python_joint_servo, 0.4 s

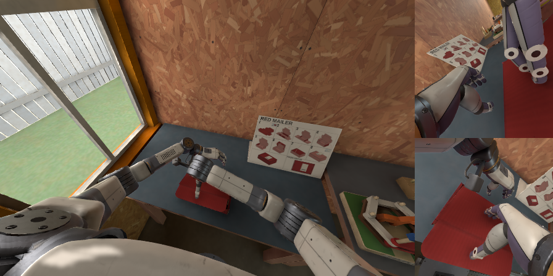R joints 42 -2 -75 95 22 -104 84, 393 125 138, -31 3 -95, 94 -10 -31, 96, tips 15 -12 123, 21 106 124, 4 106 125, -13 106 121, -28 105 102. L joints 35 29 -48 67 104 -51 -74, 564 90 73, 3 -38 -93, -30 88 -37, 52, tips 15 -13 124, 21 -80 126, 4 -80 125, -13 -81 122, -27 -83 109. Torso joints 835. Camera 127 23 748, 67 20 -72, 28 -96 0
right.servo_j([0.738, -0.030, -1.308, 1.652, 0.391, -1.811, 1.467])
right.gripper.move(0.096)
right.move_thumb(0.015, -0.012, 0.123)
right.move_index(0.021, 0.106, 0.124)
right.move_middle(0.004, 0.106, 0.125)
right.move_ring(-0.013, 0.106, 0.121)
right.move_little(-0.028, 0.105, 0.102)
left.servo_j([0.602, 0.511, -0.842, 1.177, 1.819, -0.885, -1.288])
left.gripper.move(0.052)
left.move_thumb(0.015, -0.013, 0.124)
left.move_index(0.021, -0.080, 0.126)
left.move_middle(0.004, -0.080, 0.125)
left.move_ring(-0.013, -0.081, 0.122)
left.move_little(-0.027, -0.083, 0.109)
torso.move(0.835)

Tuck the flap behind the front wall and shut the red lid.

right.servo_j([0.765, -0.025, -1.335, 1.671, 0.425, -1.818, 1.504])
right.move_thumb(0.015, -0.013, 0.122)
right.move_ring(-0.013, 0.107, 0.121)
left.servo_j([0.601, 0.508, -0.842, 1.171, 1.820, -0.885, -1.294])
left.gripper.move(0.053)
left.move_thumb(0.015, -0.013, 0.125)
left.move_index(0.021, -0.081, 0.126)
left.move_little(-0.027, -0.082, 0.109)
torso.move(0.837)
